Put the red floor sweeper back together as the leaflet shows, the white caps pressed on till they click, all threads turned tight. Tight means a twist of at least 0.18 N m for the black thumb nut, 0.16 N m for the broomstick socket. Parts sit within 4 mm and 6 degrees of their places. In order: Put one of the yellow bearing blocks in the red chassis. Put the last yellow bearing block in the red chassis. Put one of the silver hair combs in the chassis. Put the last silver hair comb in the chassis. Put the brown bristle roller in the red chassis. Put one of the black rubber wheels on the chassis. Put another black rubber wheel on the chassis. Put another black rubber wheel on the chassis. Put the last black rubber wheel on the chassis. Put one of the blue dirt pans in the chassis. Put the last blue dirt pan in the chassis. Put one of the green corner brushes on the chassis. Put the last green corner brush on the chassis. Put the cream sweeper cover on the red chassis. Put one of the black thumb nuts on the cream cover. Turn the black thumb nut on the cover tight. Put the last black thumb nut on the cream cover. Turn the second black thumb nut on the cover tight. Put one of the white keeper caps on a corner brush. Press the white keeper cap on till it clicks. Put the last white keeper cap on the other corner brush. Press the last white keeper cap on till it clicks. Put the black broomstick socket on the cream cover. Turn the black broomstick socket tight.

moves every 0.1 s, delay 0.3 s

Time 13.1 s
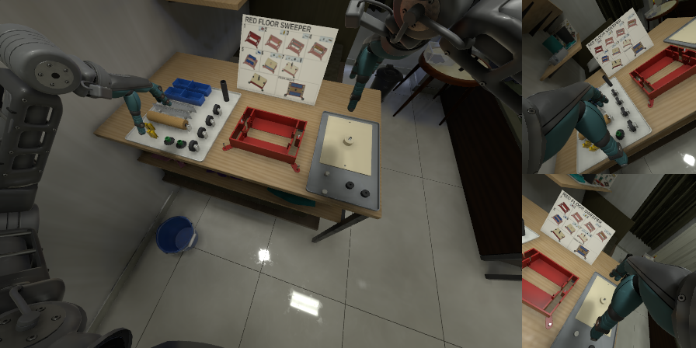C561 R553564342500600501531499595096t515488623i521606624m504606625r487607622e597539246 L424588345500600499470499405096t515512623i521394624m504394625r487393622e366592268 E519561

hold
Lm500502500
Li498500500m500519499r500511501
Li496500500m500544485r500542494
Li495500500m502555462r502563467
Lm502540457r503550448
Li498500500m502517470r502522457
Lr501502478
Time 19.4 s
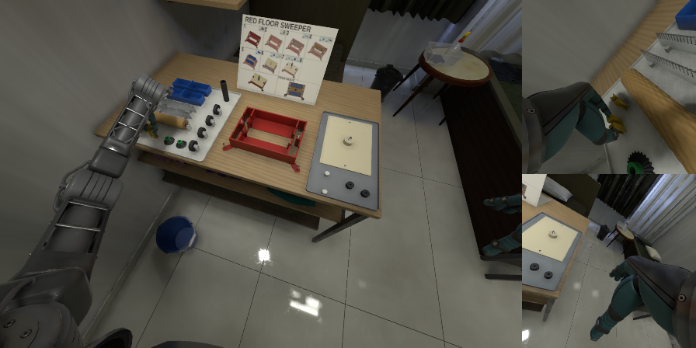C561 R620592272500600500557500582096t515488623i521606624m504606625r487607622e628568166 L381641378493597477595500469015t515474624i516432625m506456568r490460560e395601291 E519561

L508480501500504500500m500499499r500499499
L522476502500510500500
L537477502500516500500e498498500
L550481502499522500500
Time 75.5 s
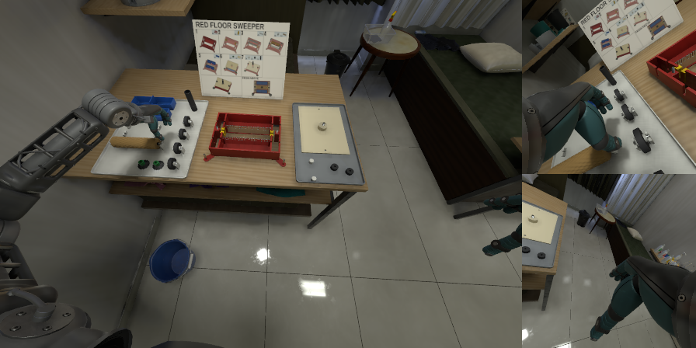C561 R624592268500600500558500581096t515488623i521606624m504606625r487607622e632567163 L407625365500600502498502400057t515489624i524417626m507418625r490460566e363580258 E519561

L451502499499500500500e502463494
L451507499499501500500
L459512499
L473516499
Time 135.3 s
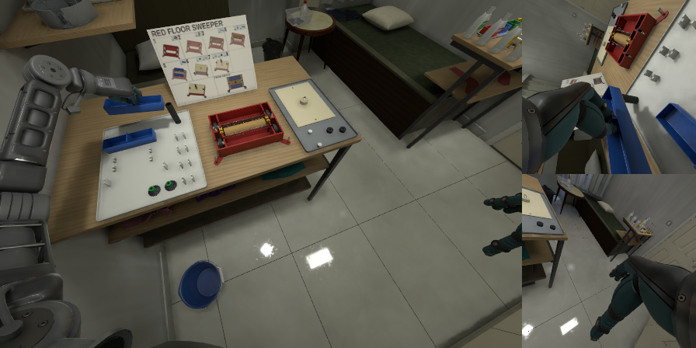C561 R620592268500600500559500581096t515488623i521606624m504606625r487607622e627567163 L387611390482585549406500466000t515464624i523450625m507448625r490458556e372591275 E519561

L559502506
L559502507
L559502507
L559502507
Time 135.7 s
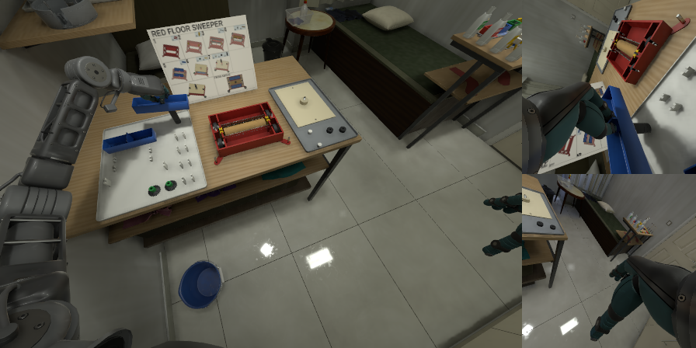C561 R620592268500600500559500581096t515488623i521606624m504606625r487607622e627567163 L414612393483585549406500467000t515464624i523450625m507448624r490457556e379595281 E519561

L559502507501501499500t503490497i500500499
L559501507
L559502506
L558502506
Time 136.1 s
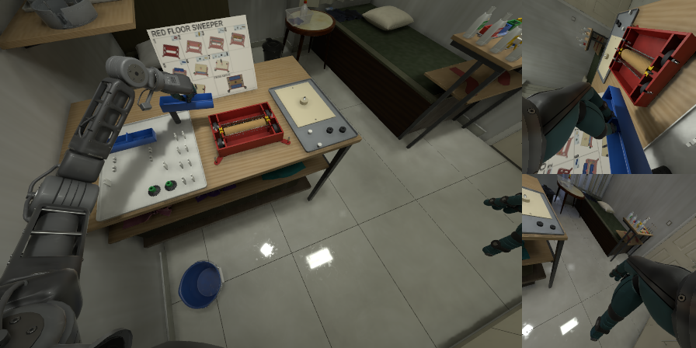C561 R620592268500600500559500581096t515488623i521606624m504606625r487607622e627567163 L439613396483585550405500468000t515464624i523450625m507448624r490457556e390599288 E519561

L558505507500501500500
L556507507
L548513505
L537518503
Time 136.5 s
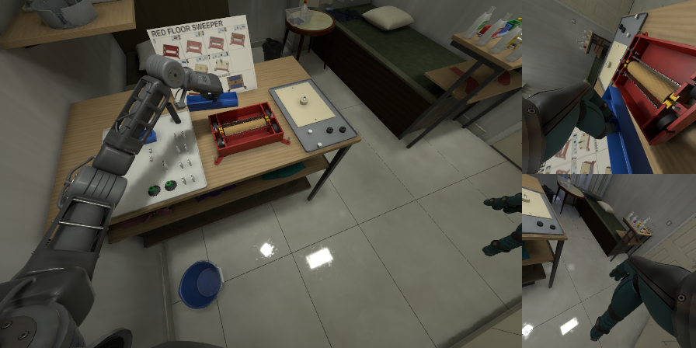C561 R620592268500600500559500581096t515488623i521606624m504606625r487607622e627567163 L460614398484585550405500468000t515464624i523450625m507448624r490457556e405600295 E519561

L522521502
L510519501e505503500
L502512501
hold
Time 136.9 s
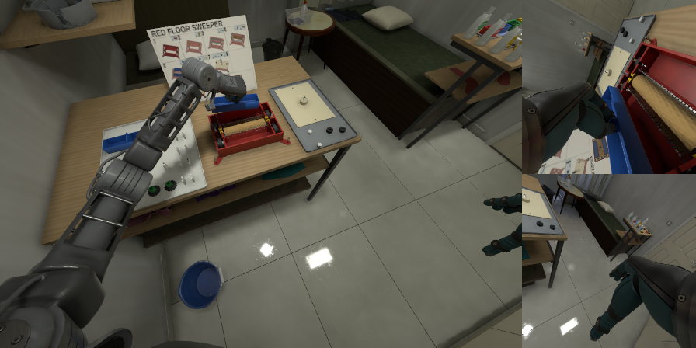C561 R620592268500600500559500581096t515488623i521606624m504606625r487607622e627567163 L478620400484585550405500469000t515464624i524450625m507448624r490457556e416601298 E519561

hold
hold
hold
L500501500500498499500
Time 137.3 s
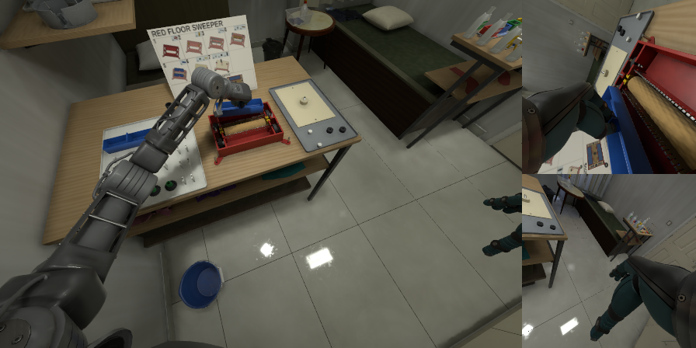C561 R620592268500600500559500581096t515488623i521606624m504606625r487607622e627567163 L480624400484585550405500469000t515464624i523450625m507448624r490457556e416602298 E519561

L500502500500496498500
L500502500501496497500
L499502500501496497500
L499502500501495497500
L499502500501495497500
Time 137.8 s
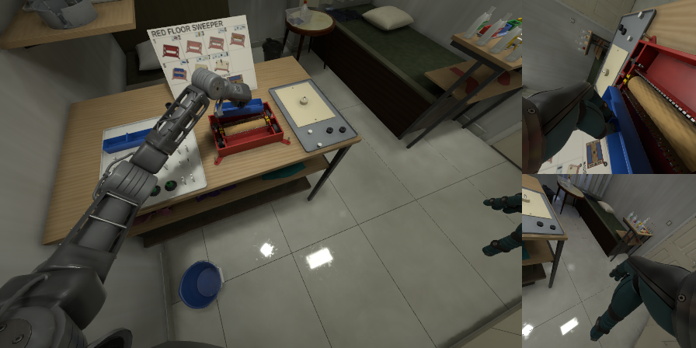C561 R620592268500600500559500581096t515488623i521606624m504606625r487607622e627567163 L480625400484585550406502466000t515464624i524450625m507448624r490457556e416603297 E519561

L500503500
L500504500500499499500
L500505500
L500505500t504489497i500499500m499504498
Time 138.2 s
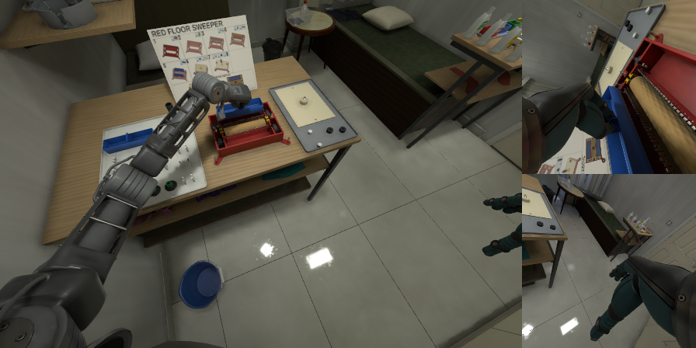C561 R620592268500600500559500581096t515488623i521606624m504606625r487607622e627567163 L479626400484585550409506460000t515464624i524450625m507448624r490457556e415604296 E519561

L500505500
L500505500
L500505501
L499505502
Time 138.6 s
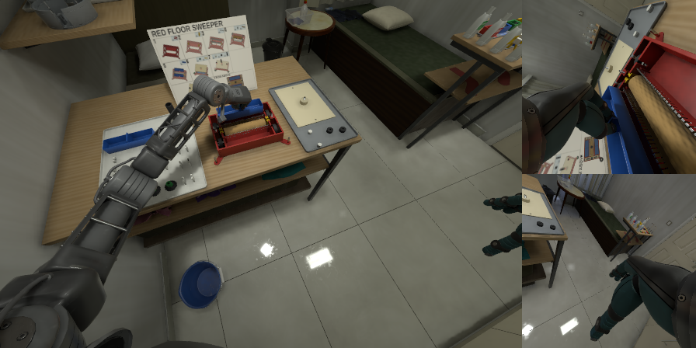C561 R620592268500600500559500581096t515488623i521606624m504606625r487607622e627567163 L479628400484585550409507459000t516464624i524450626m506448624r490457556e415605296 E519561

L500500500
hold
hold
hold
